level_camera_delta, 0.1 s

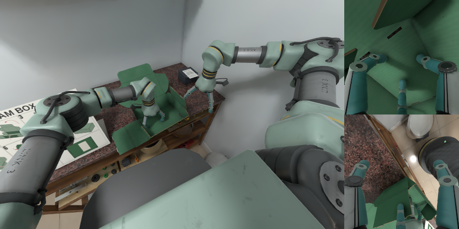R 152 435 444, -4 100 1, -52 -1 -86, 142, tips 0 -82 147, 71 41 147, -77 40 145. L -114 557 398, 0 100 -1, -49 1 87, 75, tips 0 45 146, 39 -23 147, -42 -21 146. Base. Head -24 51. Camera 1395, 0 78 62, 100 0 0

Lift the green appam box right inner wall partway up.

R523507506499502500499t500501500i500500500m501502500 L500513497501501501510t500500500i504498502m495489501 B500500500
